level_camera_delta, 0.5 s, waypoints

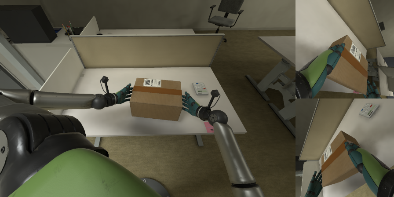R 151 524 411, -92 17 35, 38 55 74, 31, tips 56 104 74, 28 144 97, 4 155 101, -17 145 97, -39 121 87. L -55 524 465, 98 16 13, 20 -56 -81, 30, tips 56 -104 75, 28 -143 97, 4 -154 101, -18 -145 97, -40 -122 85. Camera 766, 0 77 63, 100 0 0

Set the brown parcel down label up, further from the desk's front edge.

R504499559502508505485i498493507m505480518r503494507l499502496 L544498578500523495485t501500500i499507507m503522519r500507507l500499500
